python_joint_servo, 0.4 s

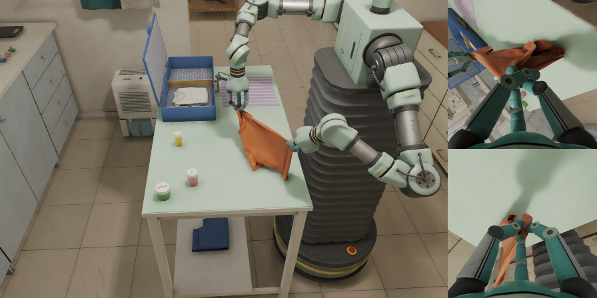R joints 93 14 -108 90 -109 84 25, 499 -18 1011, -2 4 -100, -91 -42 0, 0, tips 0 -4 147, 2 9 146, -11 2 149. L joints -14 52 4 142 -136 83 161, 330 228 1005, 38 -55 -74, -69 37 -62, 27, tips 0 -13 139, -1 23 137, 28 1 127. Torso joints 496. Base. Camera 616 1196 1855, -4 -75 -66, -100 5 -1
right.servo_j([1.622, 0.252, -1.884, 1.574, -1.909, 1.460, 0.437])
right.gripper.move(0.000)
right.move_thumb(0.000, -0.004, 0.147)
right.move_index(0.002, 0.009, 0.146)
right.move_middle(-0.011, 0.002, 0.149)
left.servo_j([-0.244, 0.913, 0.074, 2.484, -2.372, 1.454, 2.812])
left.gripper.move(0.027)
left.move_thumb(0.000, -0.013, 0.139)
left.move_index(-0.001, 0.023, 0.137)
left.move_middle(0.028, 0.001, 0.127)
torso.move(0.496)
base.move(0.000, 0.000, 0.000)

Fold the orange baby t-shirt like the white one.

right.servo_j([1.626, 0.257, -1.885, 1.578, -1.909, 1.462, 0.435])
right.gripper.move(0.049)
right.move_thumb(0.000, 0.027, 0.123)
right.move_index(-0.029, -0.017, 0.111)
right.move_middle(0.031, -0.018, 0.109)
left.servo_j([-0.245, 0.920, 0.088, 2.495, -2.361, 1.460, 2.820])
left.gripper.move(0.047)
left.move_thumb(0.000, -0.027, 0.126)
left.move_index(-0.032, 0.018, 0.113)
left.move_middle(0.027, 0.016, 0.121)
